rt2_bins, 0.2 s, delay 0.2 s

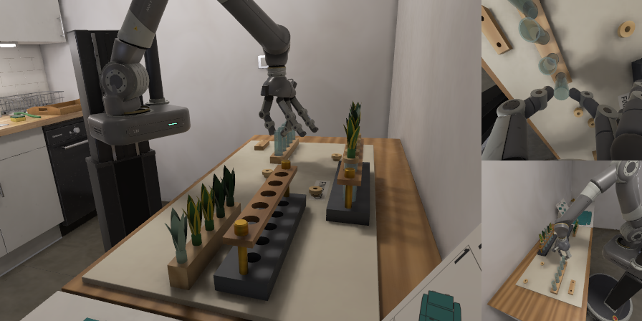R 359 380 127, 0 0 -100, 100 7 0, 26, tips 0 -27 176, 30 124 158, 0 23 178, -30 122 160. Camera 1143 -422 380, -74 60 -30, 64 77 -5

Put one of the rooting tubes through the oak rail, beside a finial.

0 128 127 142 128 128 128 239 128 128 128 128 124 131 128 128 128 128 125 131
